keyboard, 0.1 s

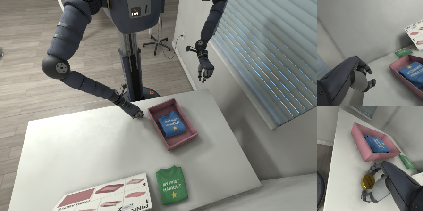R -117 880 480, 6 100 5, 93 -4 -36, 68, tips 15 6 124, 24 88 125, 6 89 125, -10 40 66, -21 39 60. L 302 665 612, -6 84 -54, -32 50 81, 7, tips 15 -31 124, 15 -62 125, 6 -43 74, -10 -40 66, -21 -39 60. Base. Camera 1677, 4 85 53, 100 -5 0

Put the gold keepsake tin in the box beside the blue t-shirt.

R> x9 thumb 0 3 0 index 0 -2 0 middle 0 -2 0 L> x1
